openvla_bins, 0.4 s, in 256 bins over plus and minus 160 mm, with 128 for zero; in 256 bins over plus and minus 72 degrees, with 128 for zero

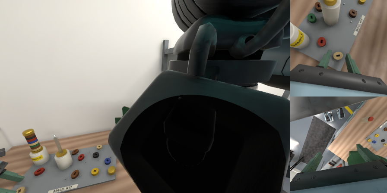R 56 111 134, 0 94 34, -93 -12 34, 110. L -520 358 387, 45 72 52, 48 30 -83, 45. Base. Camera 524, 0 -94 -34

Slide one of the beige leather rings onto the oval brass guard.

128 128 128 128 128 128 255 130 143 133 128 128 128 105 128 128 128
